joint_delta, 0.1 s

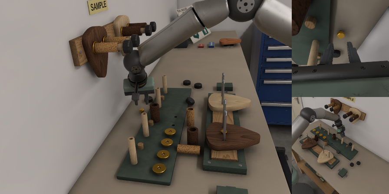R joints -1 52 2 70 -34 57 -84, 712 -78 52, 11 -45 -89, 97 25 0, 31. Torso joints 533. Base. Camera 430 763 482, 27 -87 -42, -96 -26 -9

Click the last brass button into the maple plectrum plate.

R498506499492497503496500 B500500500
